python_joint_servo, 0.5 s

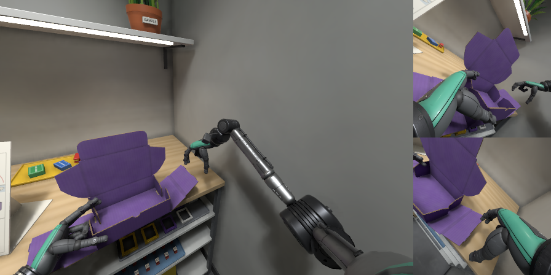R joints 57 34 -21 79 58 -82 -13, 633 -253 119, -4 8 -100, 87 49 1, 83, tips 15 -2 125, 24 96 125, 6 96 125, -9 41 66, -21 39 60. L joints 10 20 -11 96 113 -31 -14, 544 80 63, 18 -98 -8, -96 -16 -23, 96, tips 17 4 125, 23 -122 117, 3 -123 124, -10 -41 66, -21 -39 60. Torso joints 226. Base. Head -26 17. Camera 151 -41 490, 81 -42 -42, -43 -90 6
right.servo_j([1.000, 0.591, -0.365, 1.376, 1.013, -1.433, -0.227])
right.gripper.move(0.083)
right.move_thumb(0.015, -0.002, 0.125)
right.move_index(0.024, 0.096, 0.125)
right.move_middle(0.006, 0.096, 0.125)
right.move_ring(-0.009, 0.041, 0.066)
right.move_little(-0.021, 0.039, 0.060)
left.servo_j([0.174, 0.352, -0.189, 1.676, 1.972, -0.548, -0.243])
left.gripper.move(0.096)
left.move_thumb(0.017, 0.004, 0.125)
left.move_index(0.023, -0.122, 0.117)
left.move_middle(0.003, -0.123, 0.124)
left.move_ring(-0.010, -0.041, 0.066)
left.move_little(-0.021, -0.039, 0.060)
torso.move(0.226)
base.move(0.000, 0.000, 0.000)
head.move(-0.454, 0.299)

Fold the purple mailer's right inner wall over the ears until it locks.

right.servo_j([0.892, 0.564, -0.318, 1.346, 1.021, -1.349, -0.117])
left.servo_j([0.177, 0.356, -0.194, 1.671, 1.970, -0.544, -0.227])
left.move_thumb(0.016, 0.002, 0.126)
left.move_index(0.023, -0.122, 0.116)
left.move_middle(-0.002, -0.121, 0.125)
left.move_ring(-0.010, -0.041, 0.065)
left.move_little(-0.021, -0.040, 0.059)
